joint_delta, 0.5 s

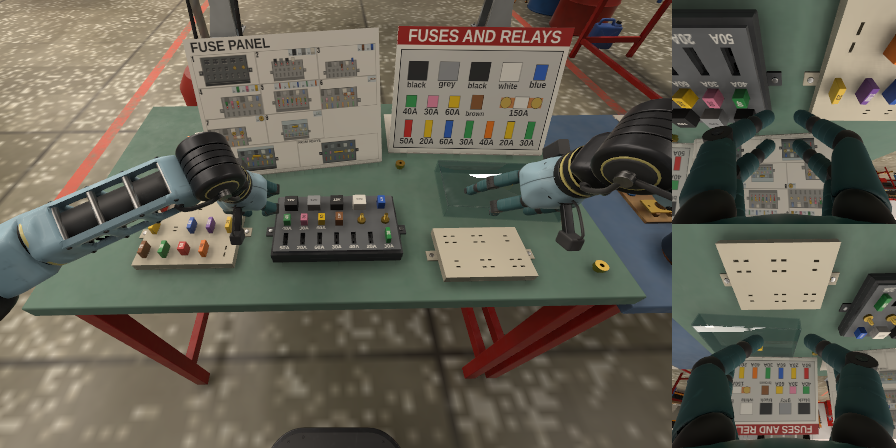R joints 65 81 -58 130 -111 77 138, 474 -295 170, 50 1 -87, -2 100 0, 41, tips 18 -29 131, 19 29 131, -19 66 131, -19 -66 131. L joints 62 46 -68 114 -134 84 153, 537 158 93, 51 0 -86, -1 100 -1, 19, tips 19 18 131, 19 -18 131, -19 -18 131, -19 18 131. Torso joints 698. Base. Head 0 52. Camera 129 -1 542, 62 0 -78, 0 -100 0

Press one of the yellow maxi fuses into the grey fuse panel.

R500499500499499501500500t500499500i500500500m500500500r500500500 L442601512477506396427500t500500500i500500500m500500500r500499500 B500500500
